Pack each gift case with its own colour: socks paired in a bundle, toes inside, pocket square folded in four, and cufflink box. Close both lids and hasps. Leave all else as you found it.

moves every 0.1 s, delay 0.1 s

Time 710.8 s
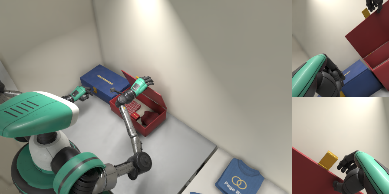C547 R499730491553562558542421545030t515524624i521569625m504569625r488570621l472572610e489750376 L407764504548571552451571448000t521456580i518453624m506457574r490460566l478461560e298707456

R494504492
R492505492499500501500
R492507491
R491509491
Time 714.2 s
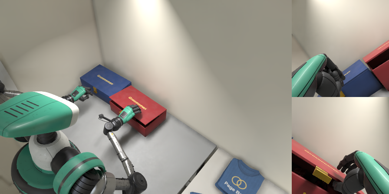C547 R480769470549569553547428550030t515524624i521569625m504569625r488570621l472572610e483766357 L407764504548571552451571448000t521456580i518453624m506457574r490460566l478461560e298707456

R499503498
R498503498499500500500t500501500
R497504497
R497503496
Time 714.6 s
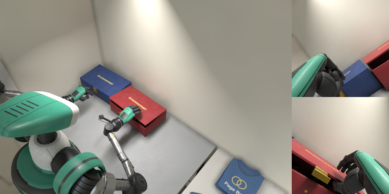C547 R479770470548570553547428551029t515525624i521569625m504569625r488570621l472572610e483767356 L407764504548571552451571448000t521456580i518453624m506457574r490460566l478461560e298707456

R497502496
R496502496
R496502496t500501501
R496502496
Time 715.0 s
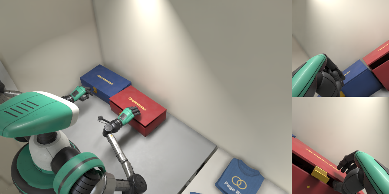C547 R478771469548570553547428551030t515524624i521569625m504569625r488570621l472572610e483767355 L407764504548571552451571448000t521456580i518453624m506457574r490460566l478461560e298707456

R497502496
R497503496
R498503497
R498504498t499499500
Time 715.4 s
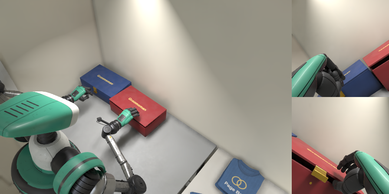C547 R477772467548570553547428551028t516526625i521569625m504569625r488570621l472572610e482768354 L407764504548571552451571448000t521456580i518453624m506457574r490460566l478461560e298707456

R499503498
R498503497t499500499
R498502497
R497501496t500499500
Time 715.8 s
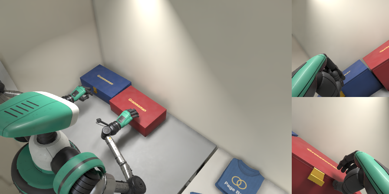C547 R476774466548570553547429552029t515525625i521569625m504569625r488570621l472572610e482769353 L407764504548571552451571448000t521456580i518453624m506457574r490460566l478461560e298707456

R496500496
R496500496
R497500497
hold
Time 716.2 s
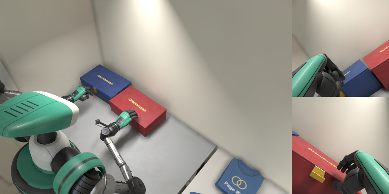C547 R474774465548570553547429552030t515524625i521569625m504569625r488570621l472572610e482769352 L407764504548571552451571448000t521456580i518453624m506457574r490460566l478461560e298707456

hold
hold
R501499497t500495500i500505500m500505501r500505500l500504500 L503500499500501500500
R502497493t500490500i500510500m500511501r500511500l500510500 L506501498
R503497490t500485500i500515500m500515500r500513500l500515500e507497492 L510501498500502500500
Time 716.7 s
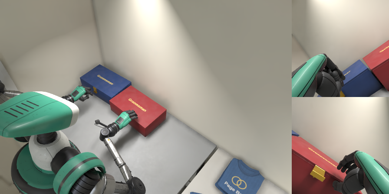C547 R474774464548570553547429552032t515523625i521570625m504570625r488571621l472573610e482769352 L408764503548571552451571449000t521456580i518453624m506457574r490460566l478461560e298708456

R504496488499500501500t501483500i500517500m500516500r500515500l501513499 L512502497500503500500
R505496486t501482500i500517500m500517500r500517500l501511497 L513502496500503500500
R506496485499500501500t500482500i500517500m500517500r500515500l500512495 L515502495500503500500
R507496484499500501500t500484498m500516499r500517500l500511495 L516502494500503499500
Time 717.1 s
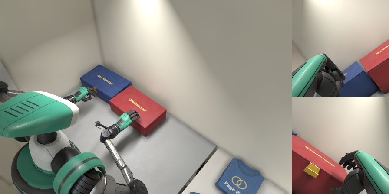C547 R476772459548571552548429552072t515503625i521591626m504591626r488590622l473589609e484768348 L412765502550571550450570450000t521456580i518453624m506457574r490460566l478461560e300710459

R509496483498500502500t500491498i500507498 L518502493500503499500
R512496483498500502500i500504499l499507496 L519502491500503500500
R514496483498500502500m500501500l499504498 L520501488
R516496483497501502500l499503498e512489483 L522501486500502500500
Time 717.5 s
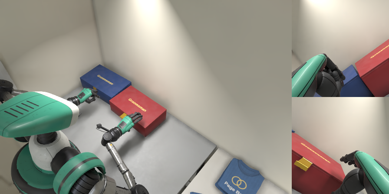C547 R479771453546573551549431554096t515488623i521602625m504606625r488607622l473601604e487766341 L420766499552571548448571452000t521456580i518453624m506457574r490460566l478461560e305713464

R516497483497500503500l500501500 L524502484500502499500
R518496483497500503500l500500501 L526502482500503499500
R519497482496500503500 L527501480
R520497482495500504500l501500500 L528500479501502500500
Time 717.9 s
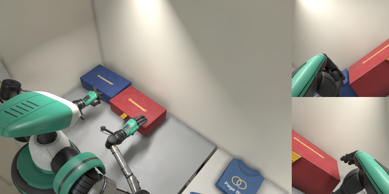C547 R485770446543576548552435556096t515488623i521604625m504606625r488607622l472604602e492762333 L429767493554570546447571454000t521456580i518453624m506457574r490460566l478461560e312718470

R521497481495500504500l500502499 L529501478501502499500
R522497480495500504500 L528501479501502499500
R522497479495500504500e512476476 L527501479e531515513
R523497478496501504500e511473475 L524501481501501499500e530513511
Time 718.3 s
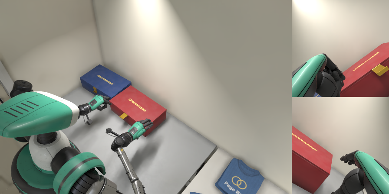C547 R494769438539582543555442560096t515488623i521604625m504606625r488607622l472604602e496755324 L441767484556569546446572456000t521456580i518453624m506457574r490460566l478461560e323726476

R524496478496501504500 L522502483
R524497477496500504500 L519503485
R524496476496500504500 L517503486
R525496474496500504500 L514503489
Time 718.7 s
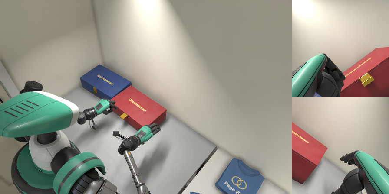C547 R503768429534586538558449563096t515488623i521604625m504606625r488607622l472605602e500744313 L450768477557568546447573457000t521456580i518453624m506457574r490460566l478461560e334731480

R526496473496500503500 L512505490500500499500
R526497473496500503500 L511506491
R526497473497500503500 L510507491
R526497474497500503500 L508506493
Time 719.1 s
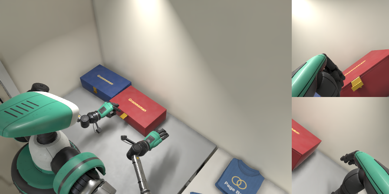C547 R513767418530589533560455566096t515488623i521604625m504606625r488607622l472605602e500728301 L455770473557568546447573457000t521456580i518453624m506457574r490460566l478461560e341736481

R524497475497500502500 L507507494501499500500
R521497477498501502500 L506507495
R519498479498501502500 L505506496e510504500
R517498482498500502500 L503505497500500499500e507502500
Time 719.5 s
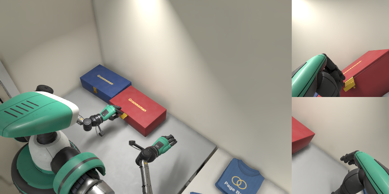C547 R522766408527591530562460567096t515488623i521604625m504606625r488607622l472605602e496712293 L459773470557567547447574458000t521456580i518453624m506457574r490460566l478461560e346739480

R514498485 L503503497
R508499491499500501500
L500501500500499500500
hold
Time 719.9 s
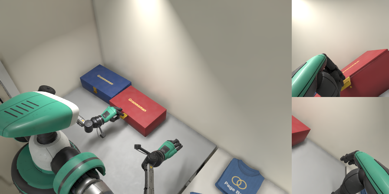C547 R528765401525593528563462568096t515488623i521604625m504606625r488607622l472605602e493703290 L460775469558567547448574458000t521456580i518453624m506457574r490460566l478461560e348740480

L500500500
R500499500
L500501500
L500503500500501500500
R500500500 L500505499
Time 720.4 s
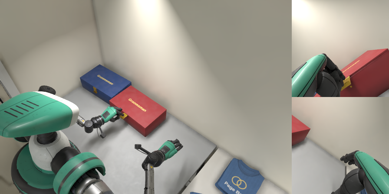C547 R528765401525593528563463568096t515488623i521604625m504606625r488607622l472605602e493703290 L460775469557567547448574457000t521456580i518453624m506457574r490460566l478461560e348740480

L500505499500499500500
L499505499500498500500
L499505499500498500500
L500506499500498500500
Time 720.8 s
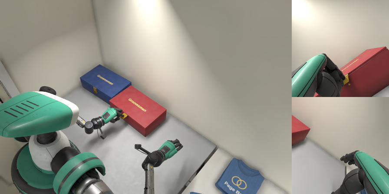C547 R528765401525593528563463568096t515488623i521604625m504606625r488607622l472605602e493703290 L460777469557567548449574457000t521456580i518453624m506457574r490460566l478461560e349742480

L500506499500498500500
L500506500500498500500
L501505501500498500500
L502505501500498500500
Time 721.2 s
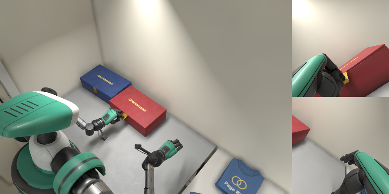C547 R528765401525593528563463568096t515488623i521604625m504606625r488607622l472605602e493703290 L459779469556567549450574456000t521456580i518452625m506457574r490460566l478461560e350744479

L502505501500498500500
L502505502500498500500
L502505502500498500500i499500500
L502504502500498500500
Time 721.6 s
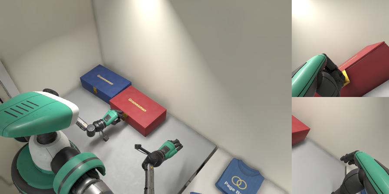C547 R528765401525593528563463568096t515488623i521604625m504606625r488607622l472605602e493703290 L460782470554567551451574454000t521456580i518452624m506457574r490460566l478461560e352745478

L502504503500498500500
L503503503500498500500i500499500
L503503503
L502502502500499500500
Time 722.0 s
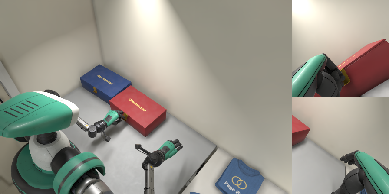C547 R528765401525593528563463568096t515488623i521604625m504606625r488607622l472605602e493703290 L461783471553567552452574453000t521456580i517453624m506457574r490460566l478461560e353747478

L502501502
L502500502i499497501
L502500502
L501500502
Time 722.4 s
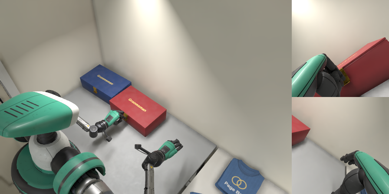C547 R528765401525593528563463568096t515488623i521604625m504606625r488607622l472605602e493703290 L462784471552567553453574453000t521456580i518454624m506457574r490460566l478461560e354747477

L501501501
L501501501e503497502
L501500501i500499500
L501500502
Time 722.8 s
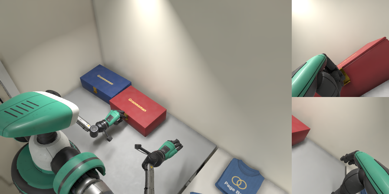C547 R528765401525593528563463568096t515488623i521604625m504606625r488607622l472605602e494703290 L462784472553567553453574453000t521456580i517453624m506457574r490460566l478461560e355747478

hold
Li500498501
hold
hold
L498499498i499496501
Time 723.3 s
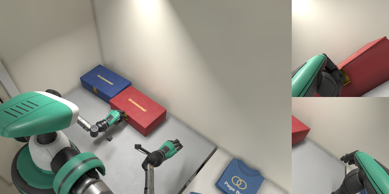C547 R528765401525593528563463568096t515488623i521604625m504606625r488607622l472605602e493703290 L463784472553567553453574453000t521456580i518454624m506457574r490460566l478461560e355746478

L495499495
L492498492
L490498491i500498501
L490497491
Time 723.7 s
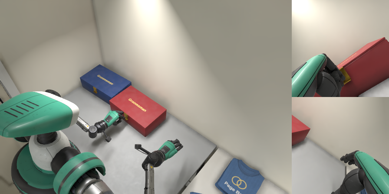C547 R528765401525593528563463568096t515488623i521604625m504606625r488607622l472605602e493703290 L461784470553567553453574453000t521456580i517454624m506457574r490460566l478461560e354747478

L491496493i500499500
L492494495499500501500
L492491498498500502500
L492487500497500504500
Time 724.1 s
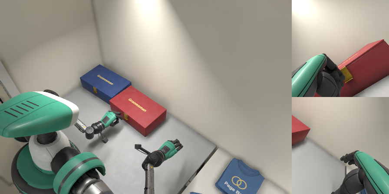C547 R528765401525593528563463568096t515488623i521604625m504606625r488607622l472605602e493703290 L457782468552568552452574452000t521456580i518453624m506457574r490460566l478461560e352746478

L491483502495500505500
L490480504493501507500
L489479506492501508500e486477508
L489478507492501508500
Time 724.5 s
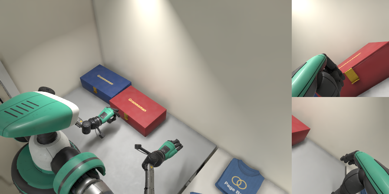C547 R528765401525593528563463568096t515488623i521604625m504606625r488607622l472605602e493703290 L453776469547575546446566447000t521456580i517452624m506457574r490460566l478461560e347742479

L489479508492500508500
L489480509493500507500
L490481510494500507500
L490483510494501506500
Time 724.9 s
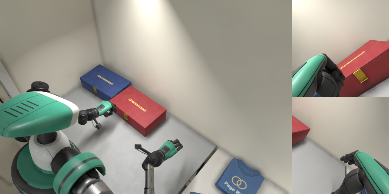C547 R528765401525593528563463568096t515488623i521604625m504606625r488607622l472605602e493703290 L448768472538584538440554441000t521456580i517452624m506457574r490460566l478461560e341733482

L490483510494501506500
L489484512495500506500
L489484512495500506500
L489485512495500505500
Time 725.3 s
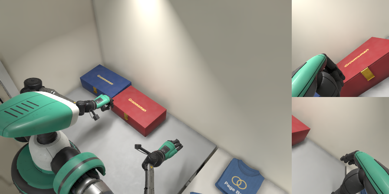C547 R528765401525593528563463568096t515488623i521604625m504606625r488607622l472605602e493703290 L444761476531590531436544437000t521456580i517452624m506457574r490460566l478461560e335726482

L490485512495500505500
L490487513495500505500
L490487513496500504500
L490488513496500504500
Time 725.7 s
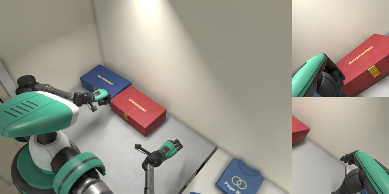C547 R528765401525593528563463568096t515488623i521604625m504606625r488607622l472605602e493703290 L440756481525594524433535435000t521456580i517452624m506457574r490460566l478461560e330721481

L491490512496500504500
L492490512497500504500
L492491512498500503500
L493492511498500503500
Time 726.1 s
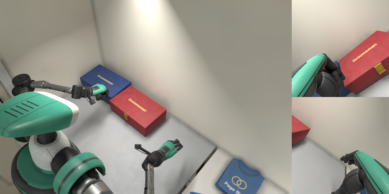C547 R528765401525593528563463568096t515488623i521604625m504606625r488607622l472605602e493703290 L436752486520596520431529433000t521456580i517452624m506457574r490460566l478461560e326717479

L493494510498500502500
L494495509498500502500
L496495507
L498497504499500501500
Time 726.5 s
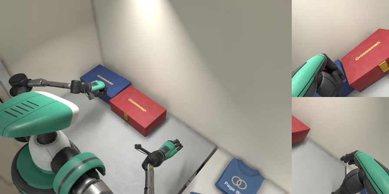C547 R528765401525593528563463568096t515488623i521604625m504606625r488607622l472605602e493703290 L433749490518597517431525432000t521456580i517452624m506457574r490460566l478461560e323715478

hold
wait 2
Lt500500502i499497501
Lt499501516i499483504m500499510r500501505l500501501
Lt497518537i500465504m499487533r499498526l501503514
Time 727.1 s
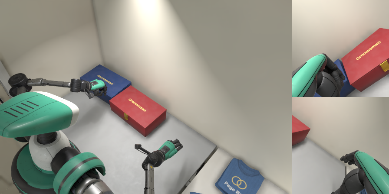C547 R528765401525593528563463568096t515488623i521604625m504606625r488607622l472605602e493703290 L433749490517597517431524432000t521456581i517452624m506457574r490460566l478461560e323715478

Lt495546540i501456501m498457547r498471550l499490538
Lt495550525i504463497m499443537r498443547l494457546
Lm499452515r499444526l494437526
Lt499516498i503489497r499462504l496447502
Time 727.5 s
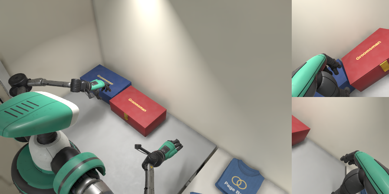C547 R528765401525593528563463568096t515488623i521604625m504606625r488607622l472605602e493703290 L433749490517597517431524432068t516495625i518405627m504418624r488433618l476449601e323715478

Lt500507498m500491499r500486498
Lm500497500r500492498l500491496
hold
Lr500497500
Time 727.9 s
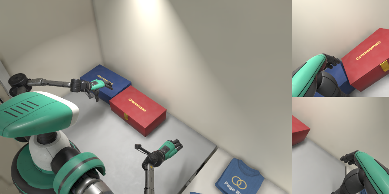C547 R528765401525593528563463568096t515488623i521604625m504606625r488607622l472605602e493703290 L433749490517597517431524432096t515512623i521395624m504394625r488396622l472397603e323715478

hold
hold
hold
hold
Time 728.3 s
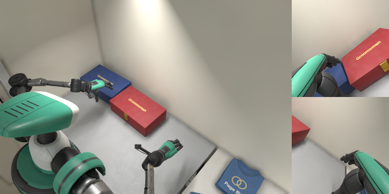C547 R528765401525593528563463568096t515488623i521604625m504606625r488607622l472605602e493703290 L433749490517597517431524432096t515512623i521395624m504393625r488393622l472396603e323715478

hold
hold
hold
hold
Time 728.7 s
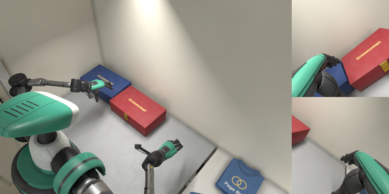C547 R528765401525593528563463568096t515488623i521604625m504606625r488607622l472605602e493703290 L433749490517597517431524432096t515512623i521395624m504393625r488393622l472396603e323715478

done
